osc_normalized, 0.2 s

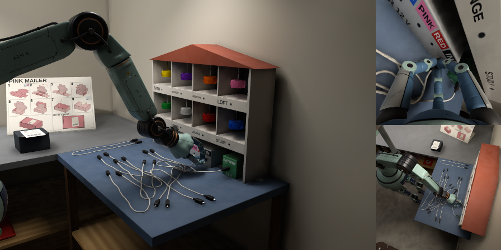R 711 -82 43, 82 -3 -58, 26 -88 41, 4, tips 0 -12 146, 3 2 144, -13 7 145. Base. Camera -17 -975 454, 58 78 -24, 80 -59 1

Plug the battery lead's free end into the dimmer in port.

[0.001, -0.023, -0.001, -0.001, 0.000, 0.168, 1.00, 0.000, 0.000, 0.000, 0.000, 0.000, 0.000, 0.000, 0.000, 0.000, 0.000, 0.000, 0.000]
